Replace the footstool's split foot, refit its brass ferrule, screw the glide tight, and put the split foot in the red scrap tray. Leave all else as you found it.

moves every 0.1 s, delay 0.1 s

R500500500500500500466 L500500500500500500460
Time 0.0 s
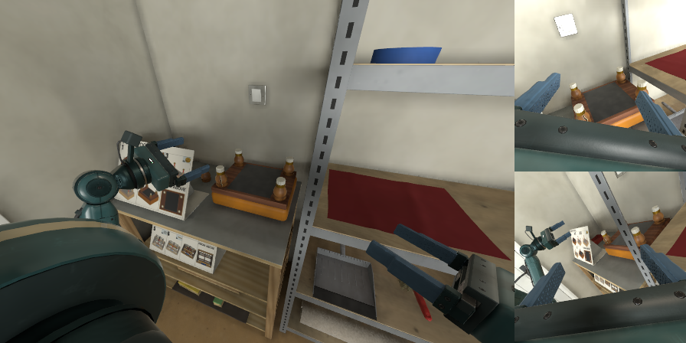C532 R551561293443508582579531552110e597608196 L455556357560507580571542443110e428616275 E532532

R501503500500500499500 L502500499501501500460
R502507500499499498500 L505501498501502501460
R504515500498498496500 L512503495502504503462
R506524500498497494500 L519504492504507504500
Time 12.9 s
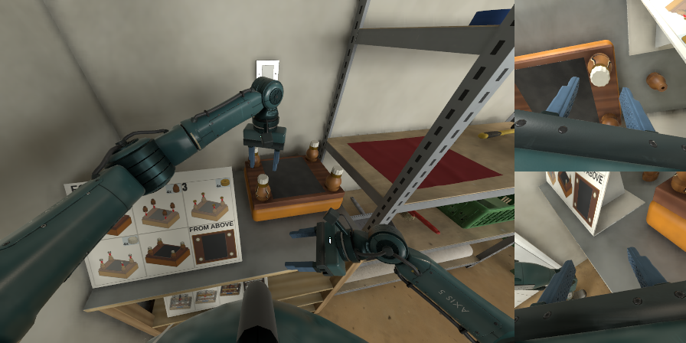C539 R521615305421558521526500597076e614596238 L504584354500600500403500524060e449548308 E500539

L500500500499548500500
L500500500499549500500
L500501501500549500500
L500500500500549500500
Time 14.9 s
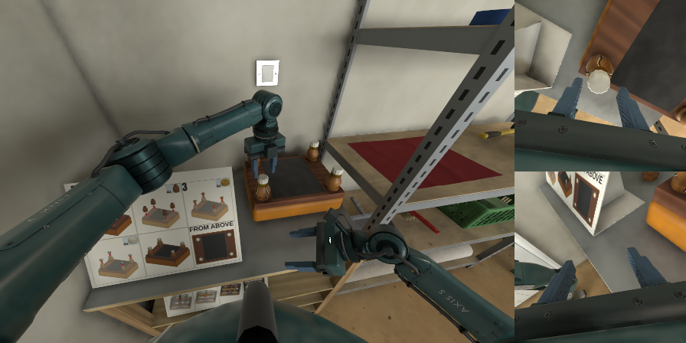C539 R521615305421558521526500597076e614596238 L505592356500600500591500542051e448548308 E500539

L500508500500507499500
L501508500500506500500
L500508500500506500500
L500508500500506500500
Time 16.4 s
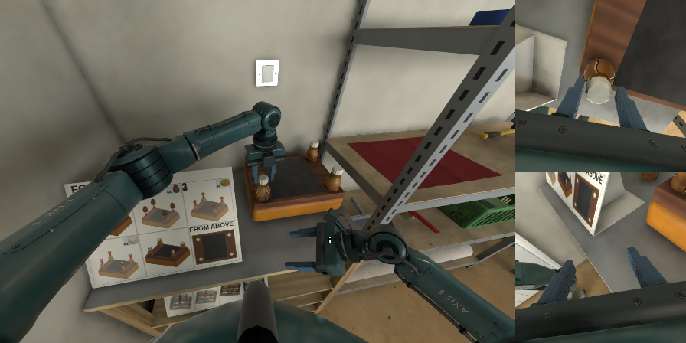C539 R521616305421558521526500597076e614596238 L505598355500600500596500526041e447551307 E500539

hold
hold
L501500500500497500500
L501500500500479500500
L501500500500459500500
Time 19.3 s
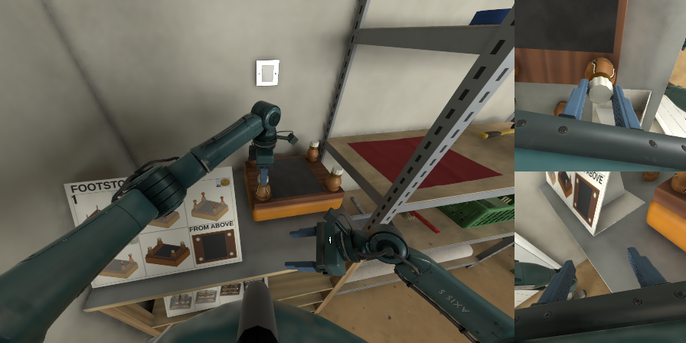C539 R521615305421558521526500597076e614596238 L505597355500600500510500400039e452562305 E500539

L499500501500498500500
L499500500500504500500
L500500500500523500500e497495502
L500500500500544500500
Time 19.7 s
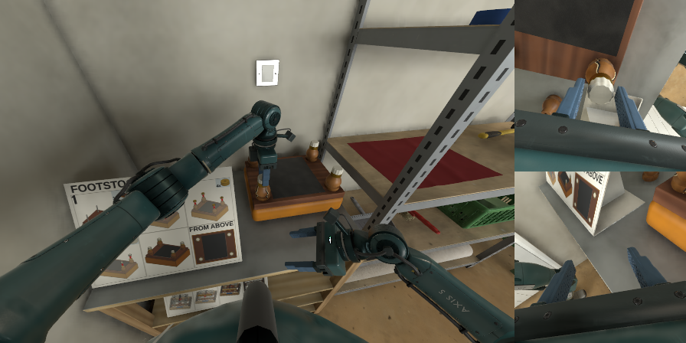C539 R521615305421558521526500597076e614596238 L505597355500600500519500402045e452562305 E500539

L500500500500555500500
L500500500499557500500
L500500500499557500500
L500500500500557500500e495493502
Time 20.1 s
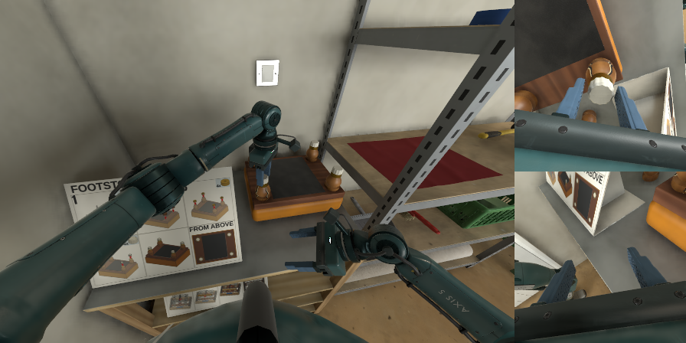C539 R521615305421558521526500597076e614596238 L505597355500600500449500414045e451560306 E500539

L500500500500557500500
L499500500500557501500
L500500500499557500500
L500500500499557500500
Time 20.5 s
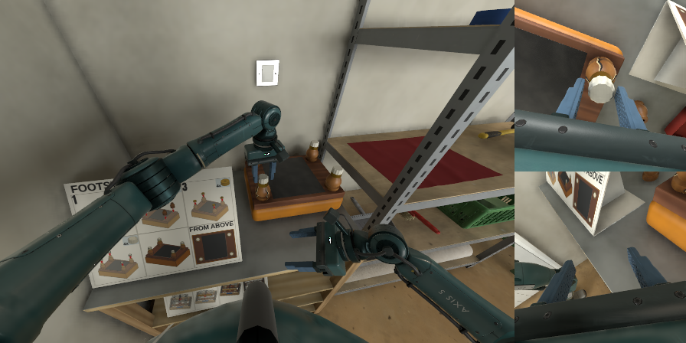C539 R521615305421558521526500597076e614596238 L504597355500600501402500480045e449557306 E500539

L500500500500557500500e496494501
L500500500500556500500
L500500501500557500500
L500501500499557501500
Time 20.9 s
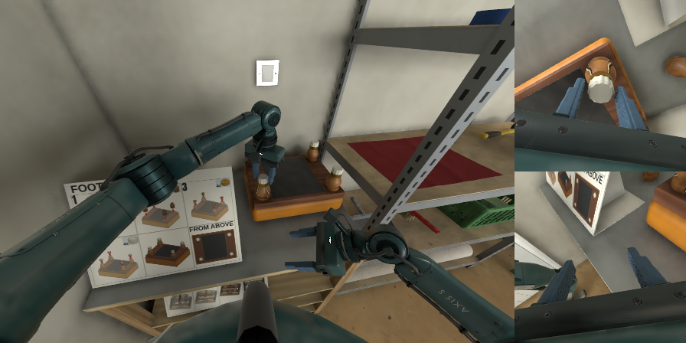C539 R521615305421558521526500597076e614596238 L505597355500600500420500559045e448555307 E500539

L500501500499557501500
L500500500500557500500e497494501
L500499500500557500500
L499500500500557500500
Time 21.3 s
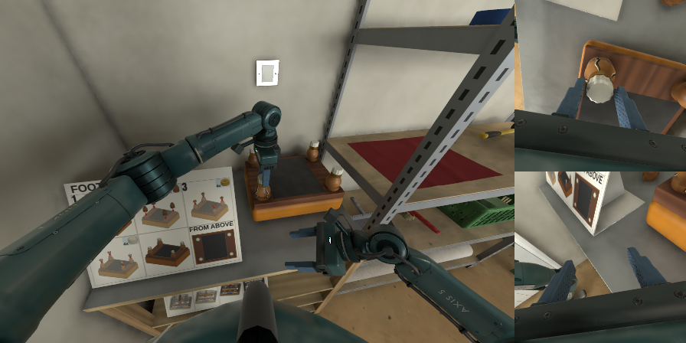C539 R521615305421558521526500597076e614596238 L505598355500600500490500600045e448553307 E500539

L500501500499557500500
L500500500499556500500
L501499500500557500500
L500500500500557500500e498494501
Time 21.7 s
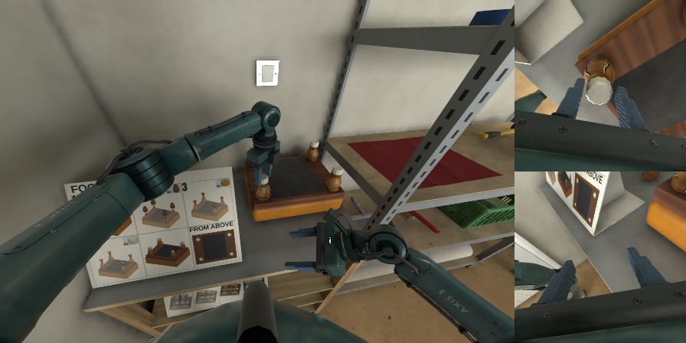C539 R521616305421558521526500597076e614596238 L504598355500600500567500574045e447552307 E500539

L500500500500557500500
L500500500500557500500
L500500500499557500500
L500500500499553500500
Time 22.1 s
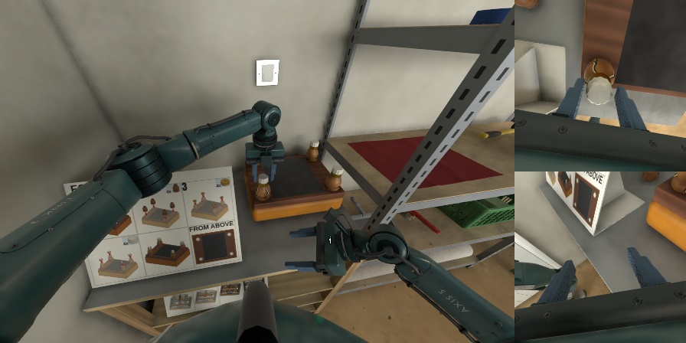C539 R521615305421558521526500597076e614596238 L505597355500600500600500500045e447550307 E500539

L500500500500534500500
hold
L500500500500502500500
L500500500
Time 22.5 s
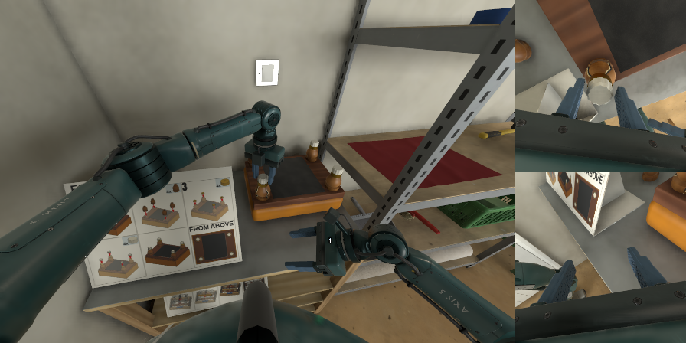C539 R521615305421558521526500597076e614596238 L505597355500600500587500451045e447549308 E500539

hold
L500500500500500500477
hold
hold
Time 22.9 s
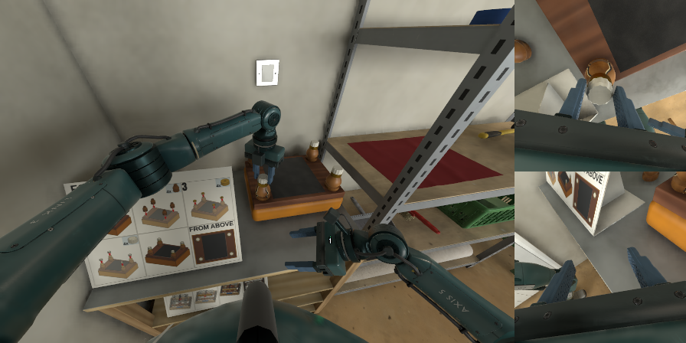C539 R521615305421558521526500597076e614596238 L505597355500600500587500450036e447549308 E500539

hold
L500500500500496500500
L500500500500476500500e500499500
L500500500501456500500
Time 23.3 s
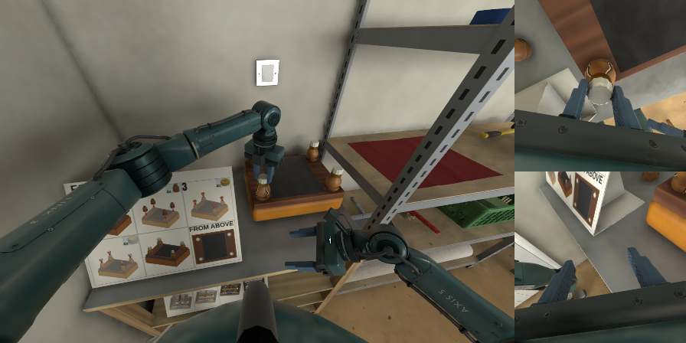C539 R521615305421558521526500597076e614596238 L505597355500600500590500456035e447550307 E500539

L500500500501445500500
L500500500501443500500
L501500500500443500500e502501500
L501500500500444500500
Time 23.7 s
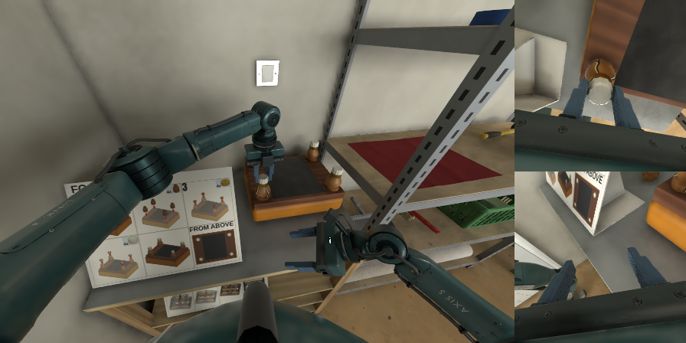C539 R521616305421558521526500597076e614596238 L504598355500600500594500533035e447551307 E500539

L501500500501443500500
L502500500501443500500
L502500500501443500500e502502500
L502500500501443500500
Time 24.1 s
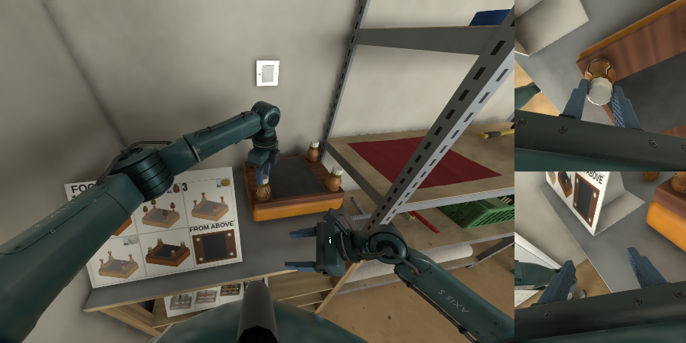C539 R521616305421558521526500597076e614596238 L504598355500600500539500592035e447552307 E500539

L502500501501443500500
L502500501501443500500
L502500501501443500500
L502500502502443500500e501502500
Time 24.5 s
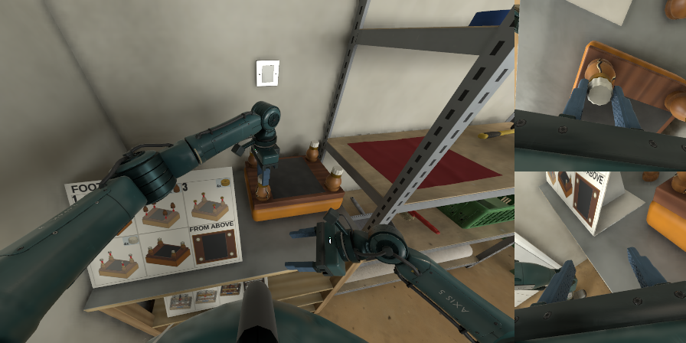C539 R521615305421558521526500597076e614596238 L504598355500600499458501591035e448554307 E500539

L502500502502443500500
L502500502502443500500
L502500502502443500500
L502500503502443500500
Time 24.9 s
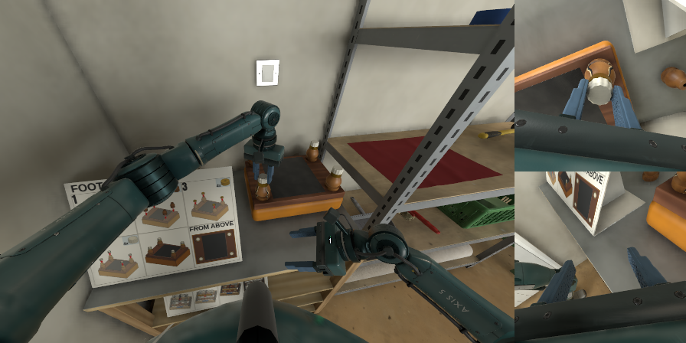C539 R521615305421558521526500597076e614596238 L504597355500600499405501530035e448555307 E500539

L501500503502442501500e502502499
L501499503502443501500
L501499503501443501500
L501499502501443501500
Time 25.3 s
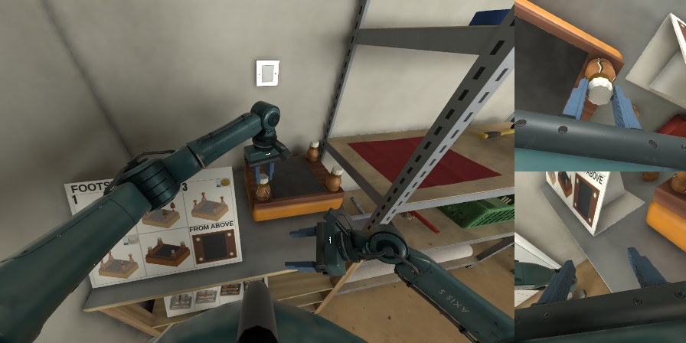C539 R521615305421558521526500597076e614596238 L505597355501600499414500449035e449557306 E500539

L500499502501443501500
L500499502501443501500e504503499
L500499502501442501500
L500499502501446500510
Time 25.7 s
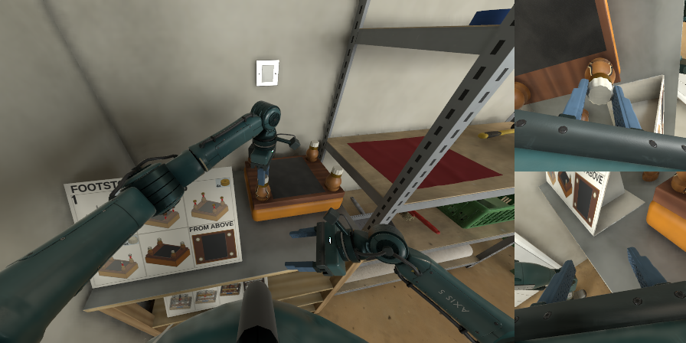C539 R521615305421558521526500597076e614596238 L505597355500600500480500402035e451560306 E500539

L500499501501466500500
L500499501501487500500
hold
L500500500500504500500
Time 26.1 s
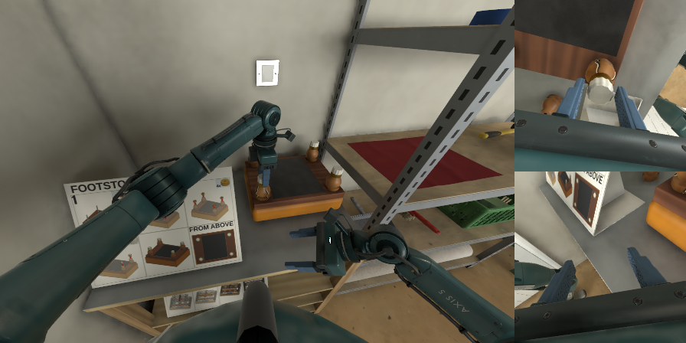C539 R521615305421558521526500597076e614596238 L505597355500600500521500402045e452562305 E500539

L500501500500524500500
L500500500500544501500
L500500500500555501500e495490503
L500500501499557500500
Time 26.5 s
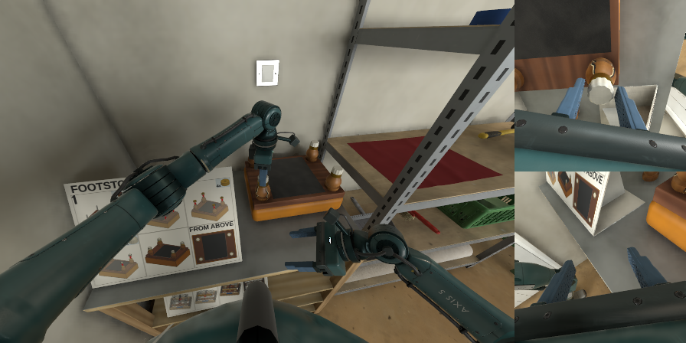C539 R521615305421558521526500597076e614596238 L505597355500600501478501402045e451561305 E500539

L499500501499557500500
L499500500499557500500
L500500499499557500500
L500500500500557500500
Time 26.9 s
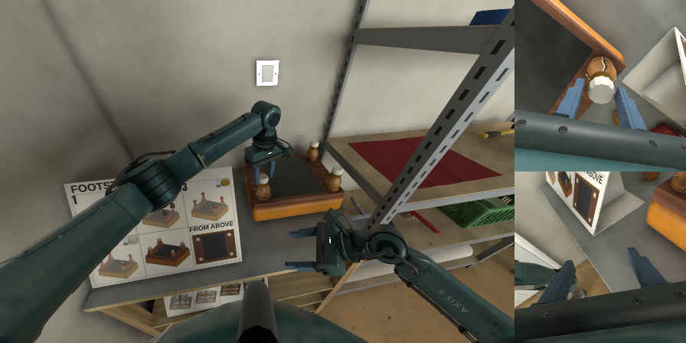C539 R521615305421558521526500597076e614596238 L504597355500600500413500451045e450558306 E500539

L500500500500557500500
L500500500499557500500e498491502
L500501500499557500500
L500500500500557500500
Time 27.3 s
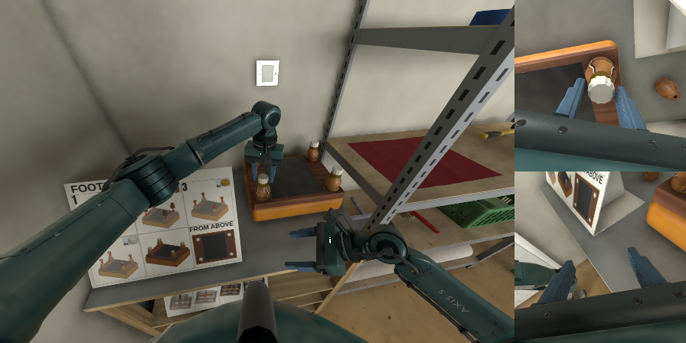C539 R521615305421558521526500597076e614596238 L505597355500600500405500532045e449555307 E500539

L500500500500557500500
L500500500500557500500
L500500500500557500500
L500500500500557500500
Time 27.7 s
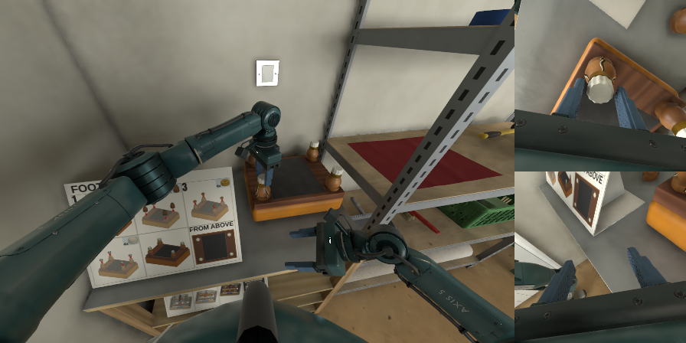C539 R521616305421558521526500597076e614596238 L505598355501600500460500592045e448554307 E500539

L500500500500557501500e499494501
L500500500500557501500
L500500500499557500500
L500500500499557500500
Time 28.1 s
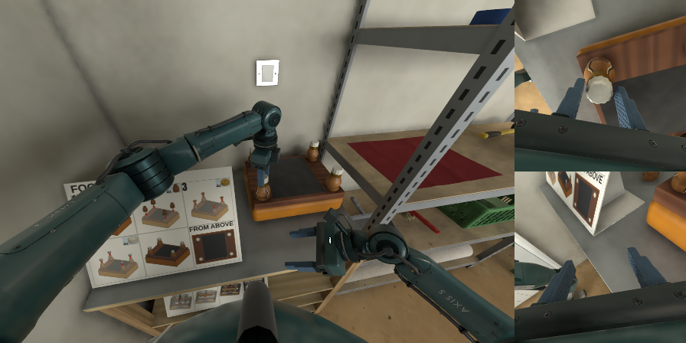C539 R521615305421558521526500597076e614596238 L505597355500600500541500591045e447552307 E500539

L500500500500557500500
L500500500500557500500e498493501
L500500500500557500500
L500500501500557500500
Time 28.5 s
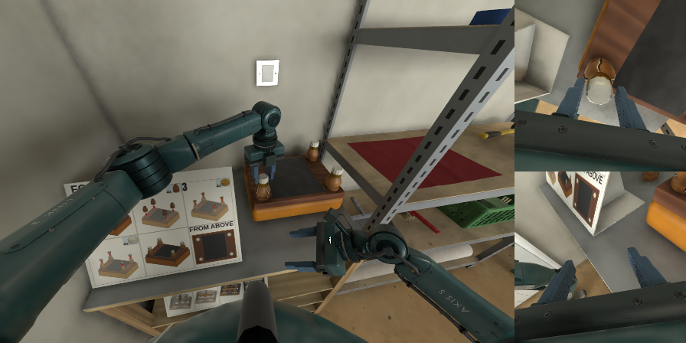C539 R521615305421558521526500597076e614596238 L505597355500600500595500531045e447550307 E500539

L500501500499558500500
L500500500499554500500
L500500500500534500500
hold
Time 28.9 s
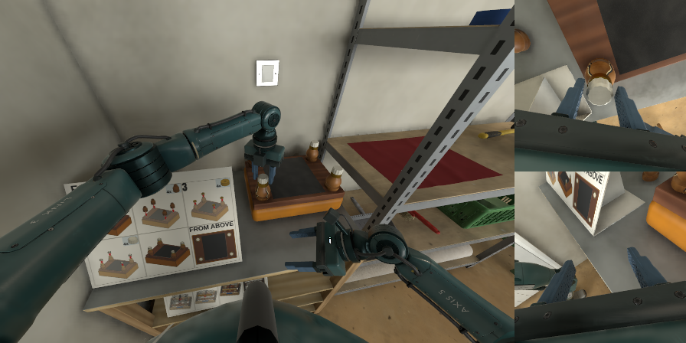C539 R521615305421558521526500597076e614596238 L505598355500600500589500455045e447549307 E500539

hold
L500500500500500500500
hold
hold
L500500500500500500477
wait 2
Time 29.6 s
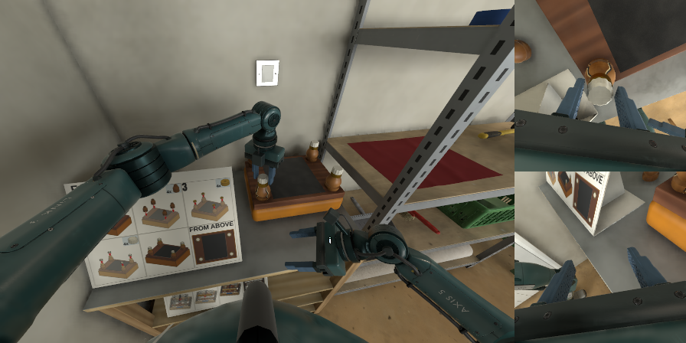C539 R521615305421558521526500597076e614596238 L505598355500600500587500451044e447549308 E500539

hold
L500500500500496500500
L500500500500476500500
L500500500500455500500e501501500
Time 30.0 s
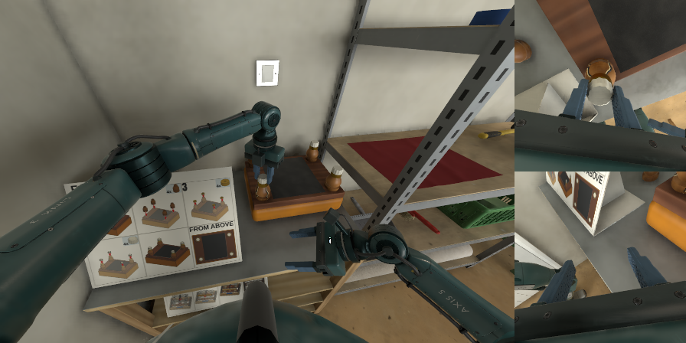C539 R521615305421558521526500597076e614596238 L505598355500600500588500452035e447549308 E500539

L500500500500446500500
L500500500501443500500
L501500500501443500500
L501500500501443500500e501501500
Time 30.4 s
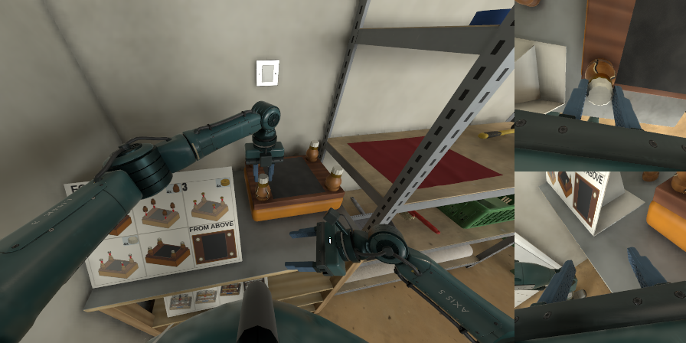C539 R521615305421558521526500597076e614596238 L504598356500600500597500523035e447550307 E500539

L501500500501443500500
L502500500501443500500
L502500500501443500500
L502500500501443500500e501501500
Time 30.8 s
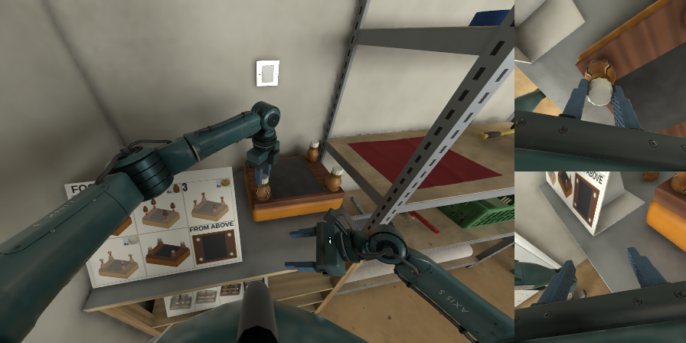C539 R521616305421558521526500597076e614596238 L504598355500600500548500588035e447552307 E500539

L502499501501443500500
L502499501501444500500
L502499501502443500500
L502499502502443500500
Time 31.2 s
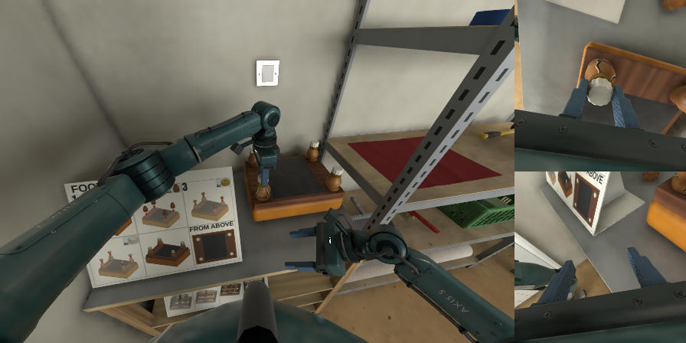C539 R521615305421558521526500597076e614596238 L504598355500600499468501595035e448553307 E500539

L502499502502443500500
L502499502502443500500e502502500
L502499502502443501500
L502499503502443501500
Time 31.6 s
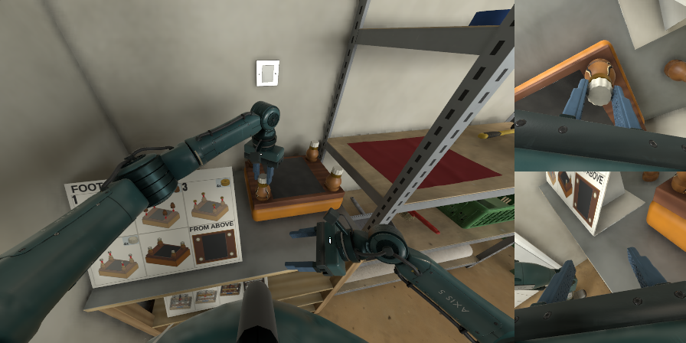C539 R521615305421558521526500597076e614596238 L504598355501600499408501540035e448555307 E500539

L501499503502443501500
L501499503502443501500
L501499503501443501500e503502499
L501499503501443501500
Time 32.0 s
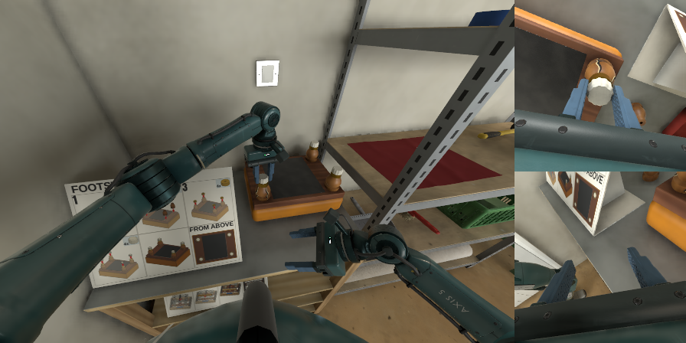C539 R521616305421558521526500597076e614596238 L504598355501600499409500458035e449558306 E500539

L500499502501443501500
L500499502501443501500
L500499502501443500500
L500499502501446500510e502502499
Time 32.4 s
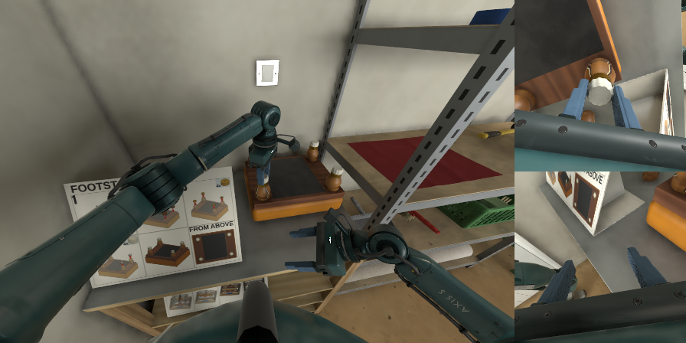C539 R521615305421558521526500597076e614596238 L505597355500600500469500405035e450560306 E500539

L500499501501466500500
L500500500500487500500
hold
L500500500500504500500
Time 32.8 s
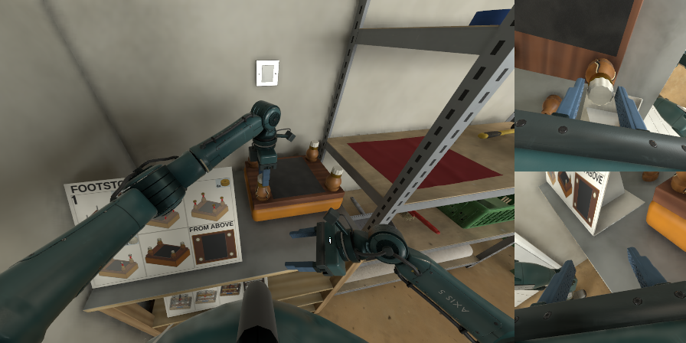C539 R521615305421558521526500597076e614596238 L505597355500600500521500402045e451561305 E500539

L500500500500524500500
L500500500500545500500
L500500501500555501500
L500500500500557501500
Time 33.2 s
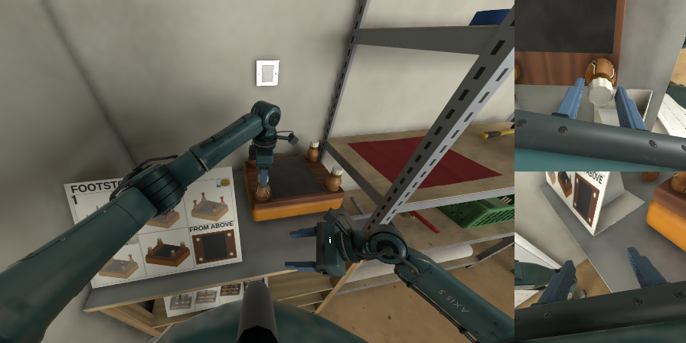C539 R521615305421558521526500597076e614596238 L505597355501600500488500401045e451560306 E500539

L500500500499557500500
L499500500499557500500
L499500500500557500500e495491503
L500500500500557500500
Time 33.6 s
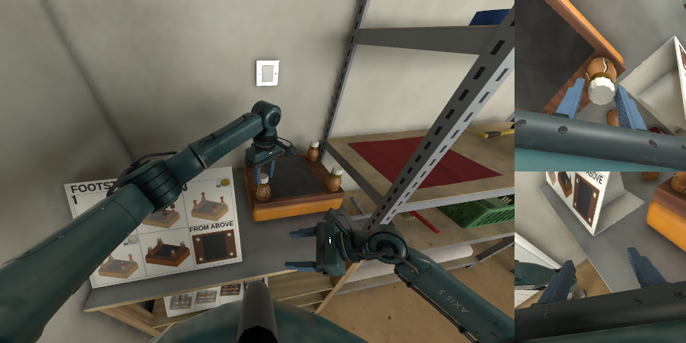C539 R521615305421558521526500597076e614596238 L505597355500600500418500442045e450558306 E500539

L500500500499557500500
L500501500499557500500
L500500500500557500500
L500500500500557500500
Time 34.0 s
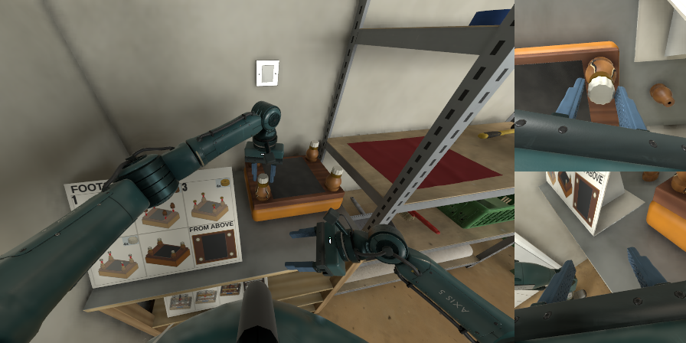C539 R521616305421558521526500597076e614596238 L505598355500600500402500522045e448555307 E500539

L500500500499556500500
L500500500499556500500
L500500500500557500500e497494501
L500500500500558500500
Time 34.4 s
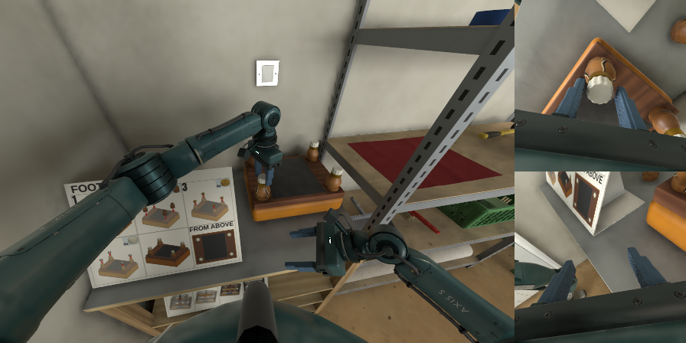C539 R521616305421558521526500597076e614596238 L505598355500600500450501587045e448554307 E500539

L500500500500557500500
L500500500500557500500
L500500500500557500500
L500500500500556500500e499495501
